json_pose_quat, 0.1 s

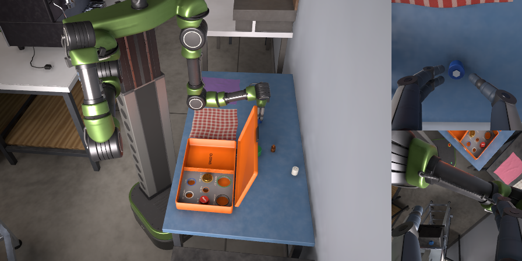R 235 -341 661, 0 0 -100, 100 0 0, 126, tips 0 -75 146, 12 74 147, -12 74 147. L 270 515 54, 0 0 -100, -64 77 0, 45, tips 0 31 145, 12 -30 146, -12 -30 147. Base. Camera 1193 -591 1334, -58 41 -70, 61 79 -5
{"right": {"position": [0.235, -0.341, 0.661], "rotation": [0.001, -0.707, -0.707, 0.002], "gripper": 0.126, "thumb": [0.000, -0.075, 0.146], "index": [0.012, 0.074, 0.147], "middle": [-0.012, 0.074, 0.147]}, "left": {"position": [0.270, 0.515, 0.054], "rotation": [0.002, 0.342, -0.940, 0.001], "gripper": 0.045, "thumb": [0.000, 0.031, 0.145], "index": [0.012, -0.030, 0.146], "middle": [-0.012, -0.030, 0.147]}, "base": [0.000, 0.000, 0.000]}

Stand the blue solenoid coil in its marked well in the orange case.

{"left": {"position": [0.271, 0.515, 0.035], "rotation": [0.001, 0.341, -0.940, 0.001], "gripper": 0.035, "thumb": [0.000, 0.026, 0.145], "index": [0.012, -0.025, 0.146], "middle": [-0.012, -0.025, 0.147]}}
